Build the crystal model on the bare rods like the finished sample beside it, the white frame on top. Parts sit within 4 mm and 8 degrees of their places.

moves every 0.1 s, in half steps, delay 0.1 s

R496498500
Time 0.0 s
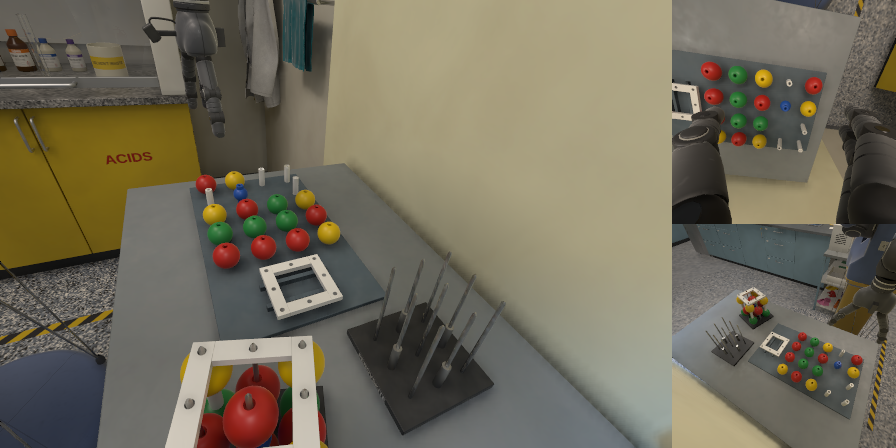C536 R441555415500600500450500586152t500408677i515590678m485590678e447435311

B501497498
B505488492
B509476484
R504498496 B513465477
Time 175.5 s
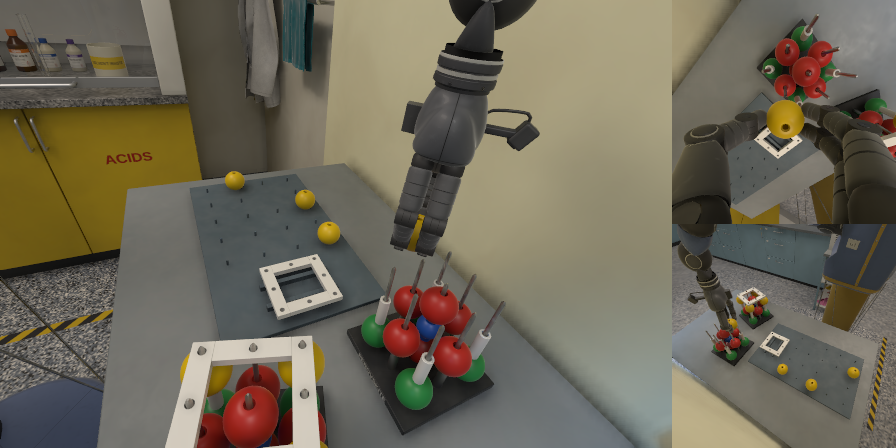C536 R539560331499600501465500406042t500468676i515531677m485533678e470449248

R601500430
R586502441
R563500457
R536500475
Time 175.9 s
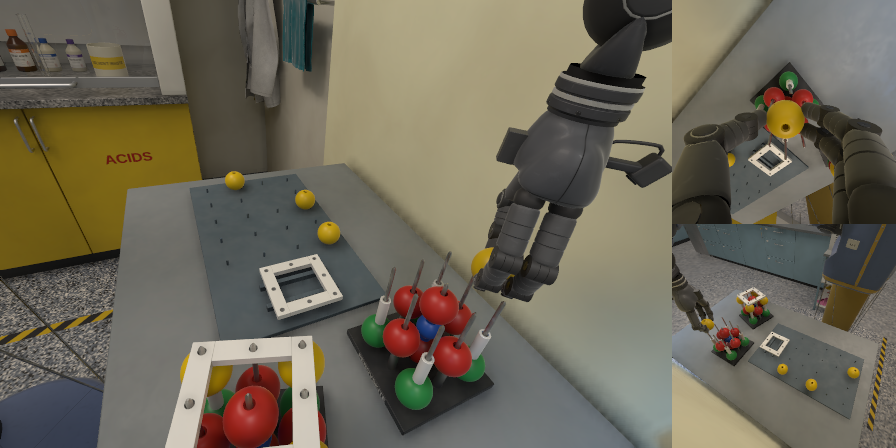C536 R560560316498600501466501406042t500468676i515531677m485533678e472452251

R515498489
R504496498
R498496500498500498500
hold
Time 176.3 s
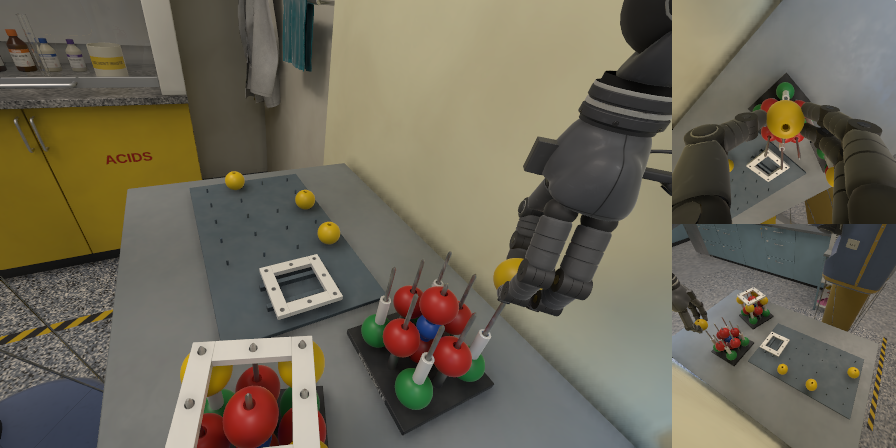C536 R564561314499600501466500406042t500468676i515531677m485533678e473453253

hold
R498496502
hold
hold
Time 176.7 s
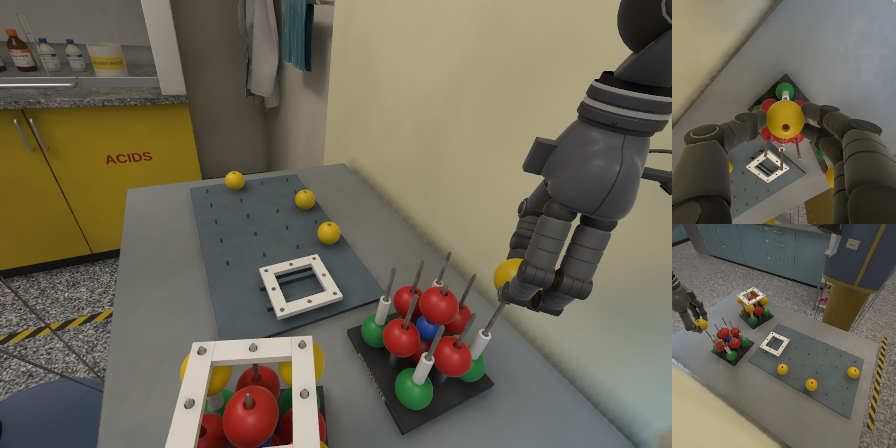C536 R564561314500600500466500406042t500468676i515531677m485533678e473453253

hold
hold
R496496500
R494496500
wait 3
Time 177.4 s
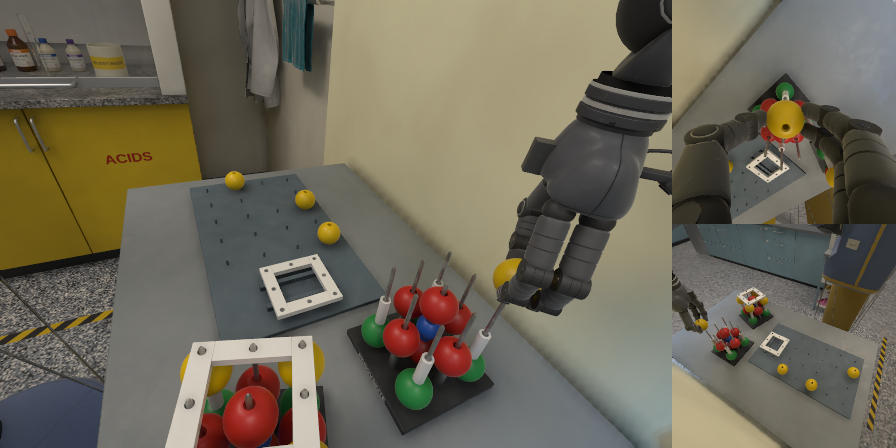C536 R564561314500600500466500406042t500468676i515531677m485533678e473453253

R496504500500500498500
R494514500
R494520500500500498500
R496522502
R496528502
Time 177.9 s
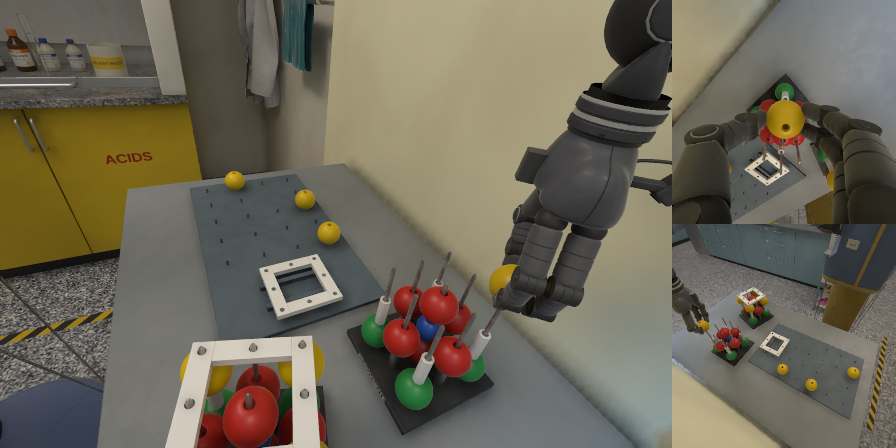C536 R563564314501600500466500406042t500468676i515531677m485533678e473454251

R496538500
R496550500
R494556502
R494548502
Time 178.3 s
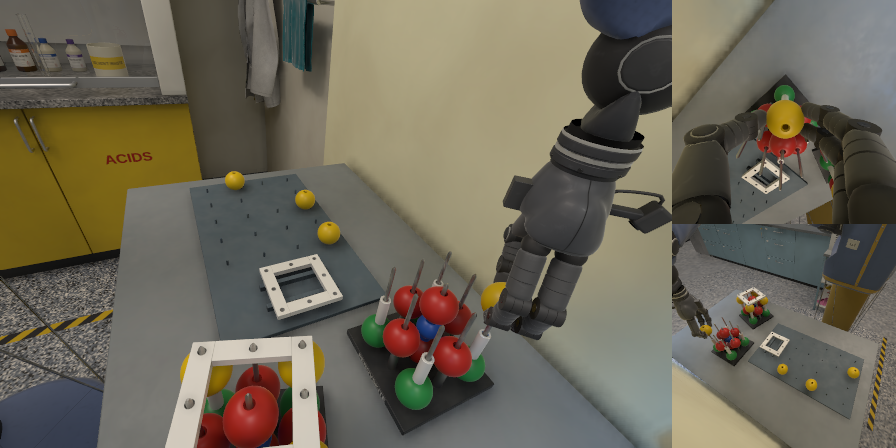C536 R563571314501600500466500406042t500468676i515531677m485533678e475459251

R494534500
R494514502
hold
hold
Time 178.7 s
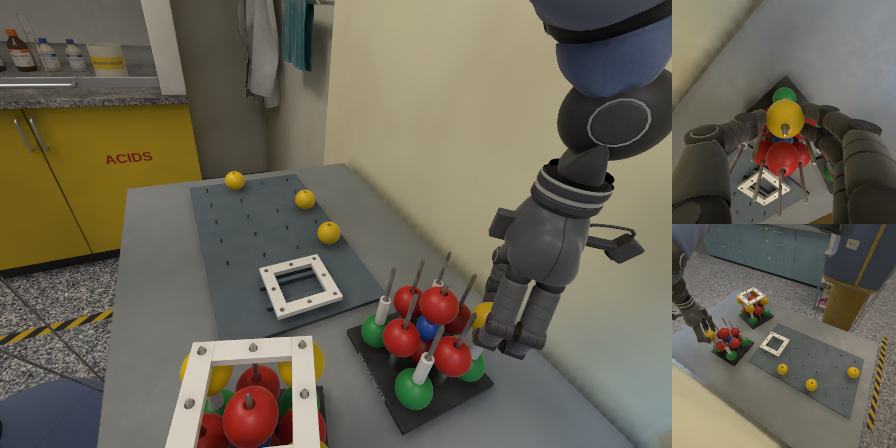C536 R563581314501600500466500406042t500468676i515531677m485533678e476463250

Rt500507499i500496500m500494499
R496494500t500502500i500499500m500498500
Rt500499500i500501500m500501500
R496488500t500498500i500502500m500502500
R496466502t500497500i500503500m500503500
R496440502t500496500i500504500m500505500e491472509
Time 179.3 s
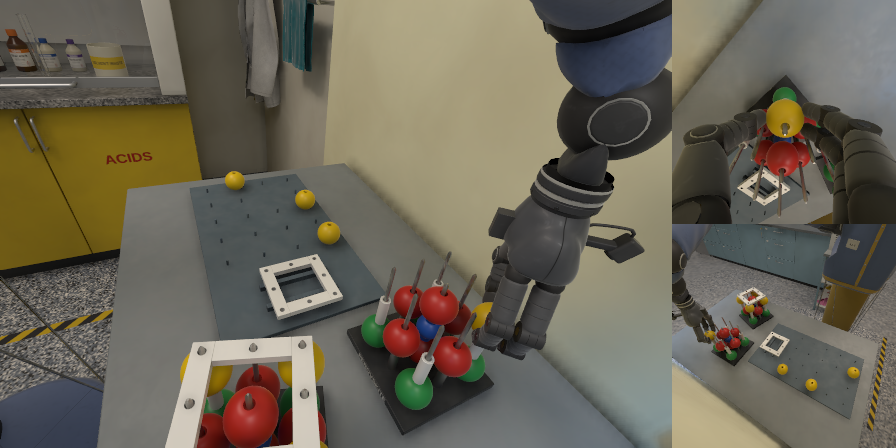C536 R563580314501600500466500406045t500466677i515532678m485534678e476463250

R496410502t500495500i500505500m500504500
R491392507i500504500
R466406533500502500500i500503500
R439438563498504500500
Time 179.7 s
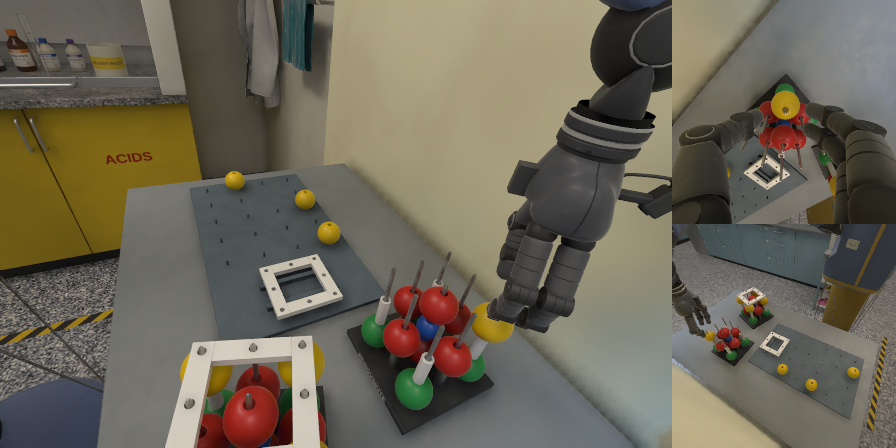C536 R563564314501600500466501406054t500461677i515537678m485538678e473454250

R417480587498504500500t500499500
R407512598500504502500
R403528598500506502500e508510523
R405530598500506502500e508510531
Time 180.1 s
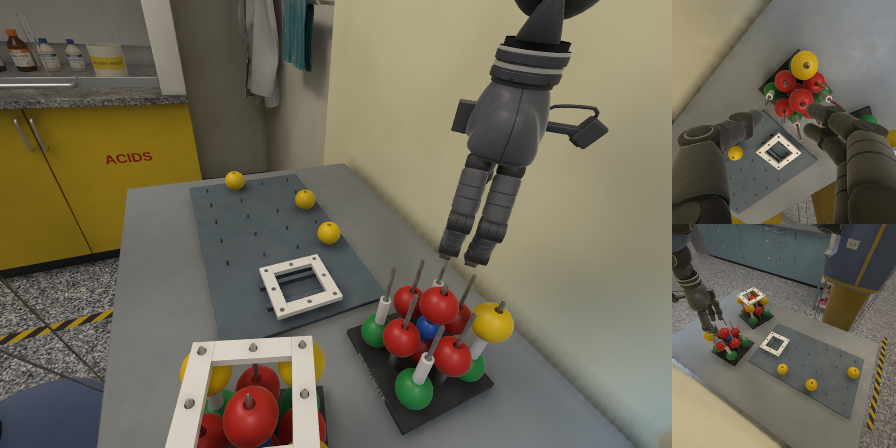C536 R547558330502600500463500407056t500460677i515539678m485538678e471449252

R404528600500504502500e511512537
R402528600502504502500e513516541
R402530600502504502500
R403530598500506502500
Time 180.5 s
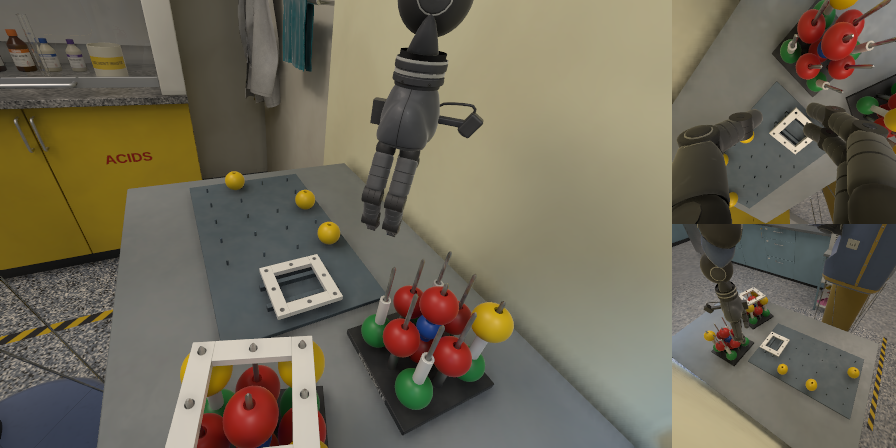C536 R528564351501600500459500409056t500460677i515539678m485538678e473450259

R406528600
R404530600502504500500
R403528598502506500500e507516570
R403528598
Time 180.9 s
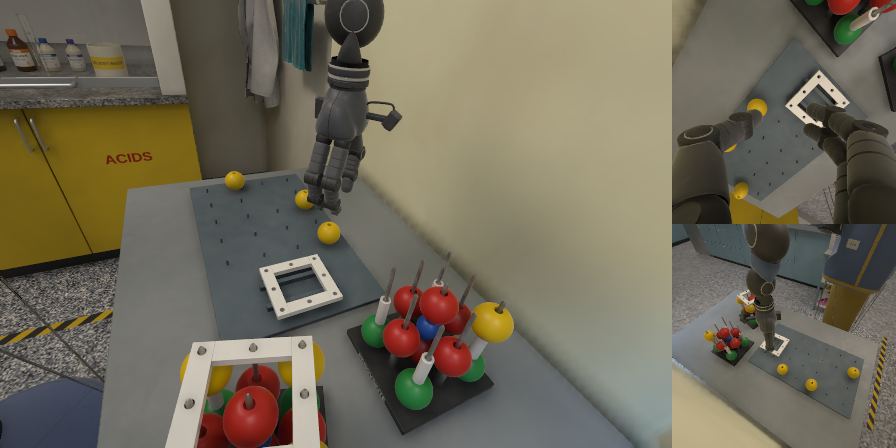C536 R508571372501600500456500410056t500460677i515539678m485538678e475454272

R404528600500504502500
R404530600500506502500
R405530598
R405528598502504500500e495526591
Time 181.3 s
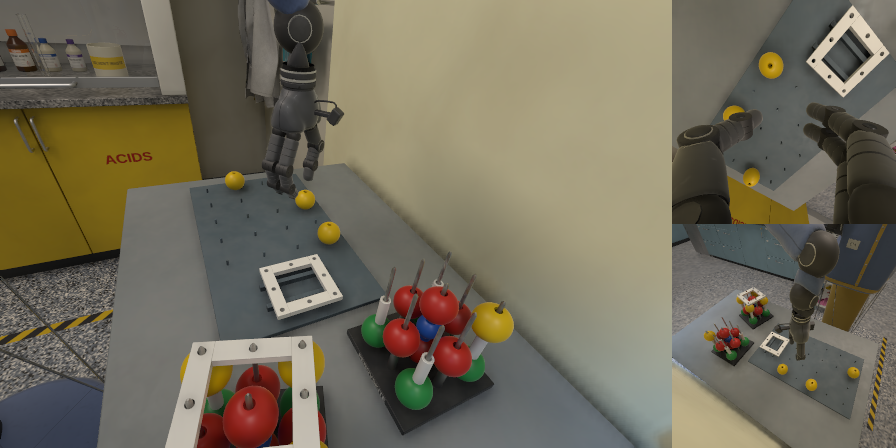C536 R488578393501600499453500412056t500460677i515539678m485538678e476457290

R403528598502506502500e489524595
R403526598
R405528598502504500500
R405530598502504500500
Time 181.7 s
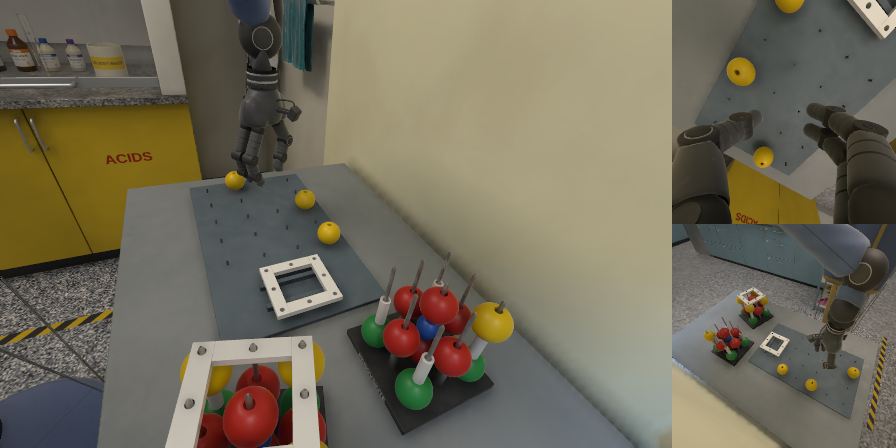C536 R471583411500600500450500414056t500460677i515539678m485538678e473462311

R407528596500506500500
R411526589
R429520572502504500500e472522574
R452514548
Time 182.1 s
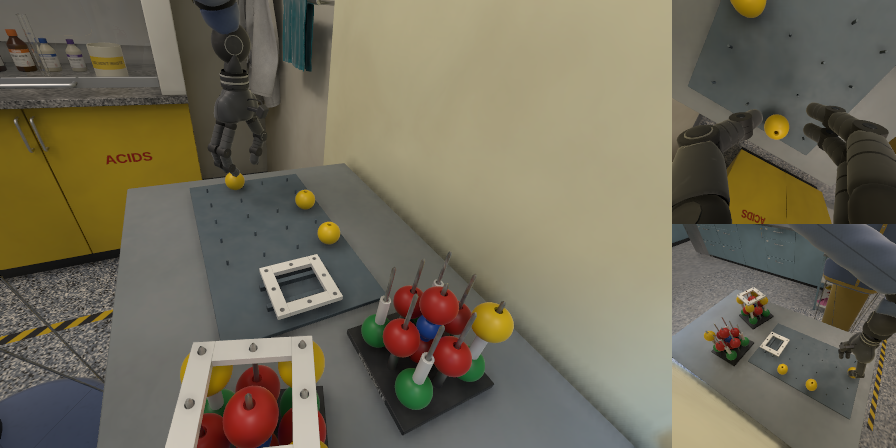C536 R449590433500600499447499415056t500460677i515539678m485538678e467468332

R474506524
R489502511
R496500504
hold
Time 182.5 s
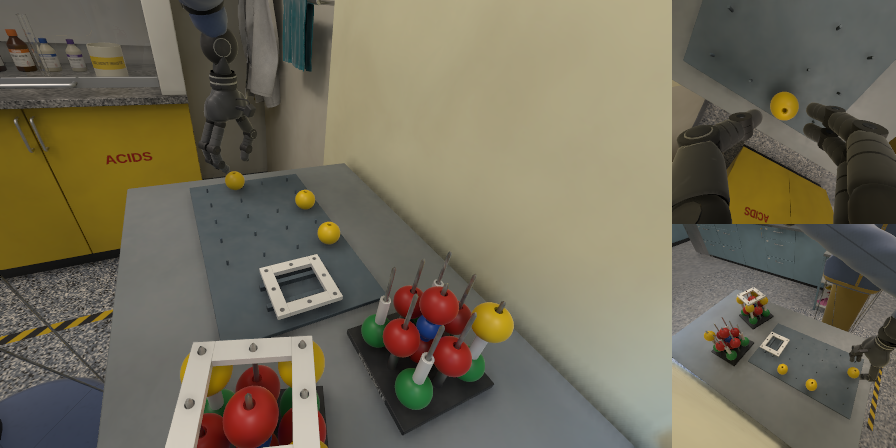C536 R443592440500600500446500416056t500460677i515539678m485538678e464470340

hold
hold
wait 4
R498500500
hold
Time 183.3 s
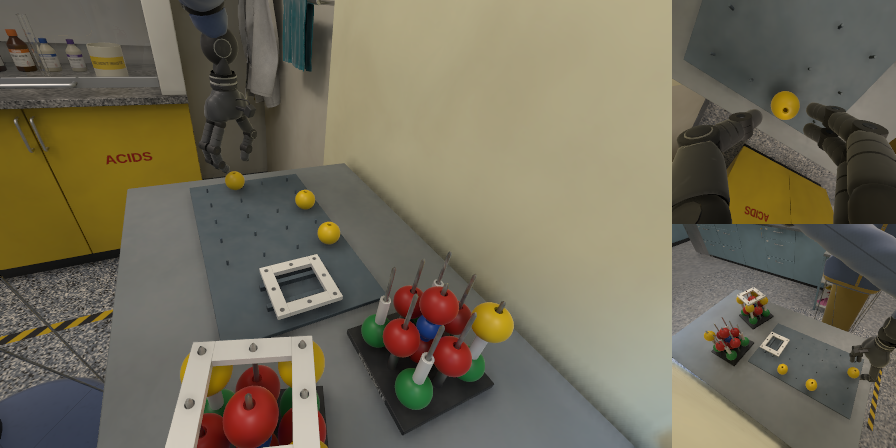C536 R443593440500600500446500416056t500460677i515539678m485538678e464470340

R498498500
hold
R498500500
R498516500
R498532500498502500500
R498546500
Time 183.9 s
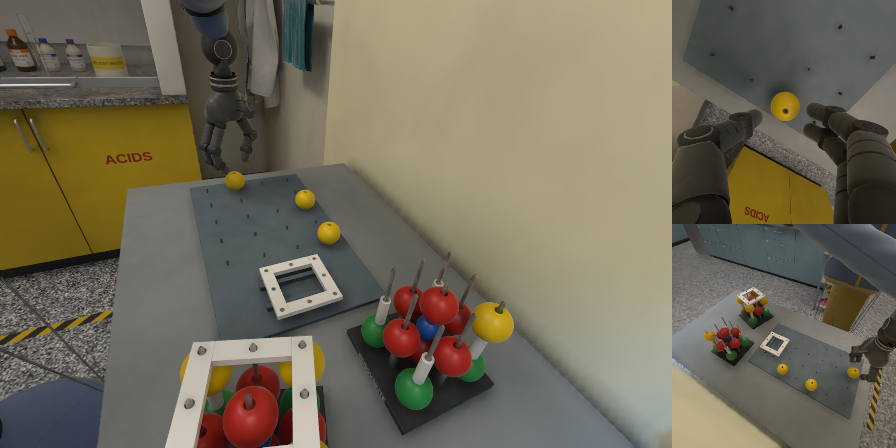C536 R443593440500600500446500416056t500460677i515539678m485538678e465471340

R498548500
R498542500
R498528500
R498514500
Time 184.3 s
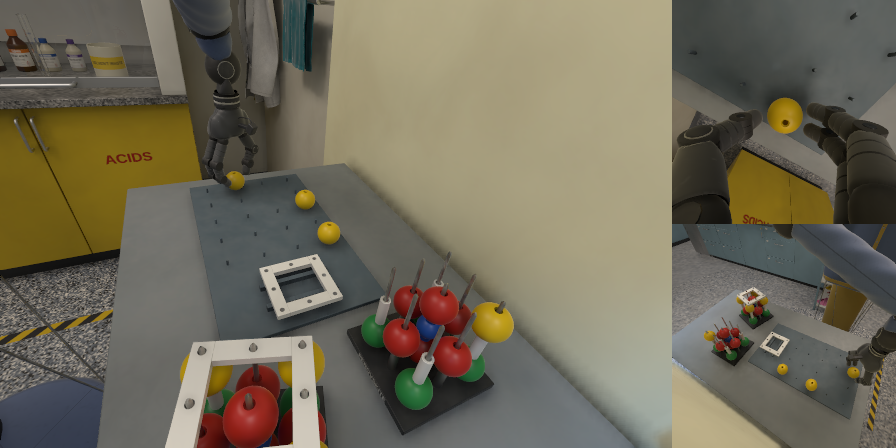C536 R443604440500600499445499416056t500460677i515539678m485538678e465478342

R498504500
hold
hold
Rt500508500i500492500m500492500
Rt500512500i500489500m500488500
